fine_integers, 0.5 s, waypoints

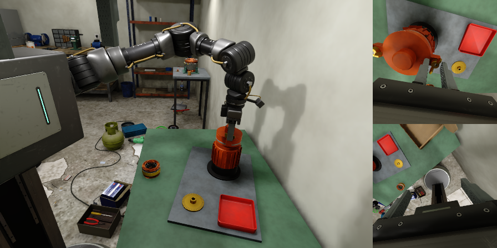R 453 -64 1354, 0 0 -100, 0 -100 0, 110. L 557 449 1004, 0 0 -100, 19 -98 0, 26. Base. Camera 647 -216 1372, -33 83 -45, 92 39 4
45256,-6412,135390,31412,2,-5,11000,55693,44889,100395,-31266,-2994,75,2565,0,0,0

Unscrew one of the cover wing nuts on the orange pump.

45257,-6445,135390,31415,3,0,11000,56728,46884,102691,-31262,-2988,67,105,-1,0,0
